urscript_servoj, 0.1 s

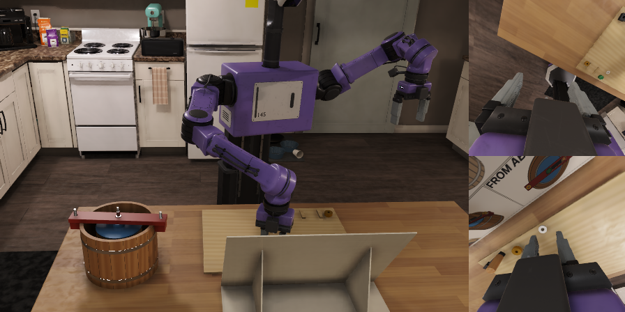R joints 83 32 88 58 60 98 -144, 638 -213 953, -1 0 -100, -63 -78 1, 38. L joints 151 48 45 96 -17 -115 71, 483 329 1222, 0 0 -100, 0 -100 0, 94. Torso joints 815. Base. Camera 1543 -710 1695, -84 35 -41, 37 93 3
servoj([1.4529, 0.5502, 1.5318, 1.0148, 1.0493, 1.7130, -2.5203]) # right
rq_move(152) # right
servoj([2.6332, 0.8374, 0.7800, 1.6760, -0.2955, -2.0048, 1.2415]) # left
rq_move(0) # left
set_torso([0.815])
set_base([0.000, 0.000, 0.0000])

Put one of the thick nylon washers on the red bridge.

servoj([1.4410, 0.5115, 1.5312, 0.9755, 1.0519, 1.6879, -2.5431]) # right
servoj([2.6325, 0.8355, 0.7811, 1.6759, -0.2945, -2.0037, 1.2419]) # left
set_base([0.000, 0.000, 0.0002])
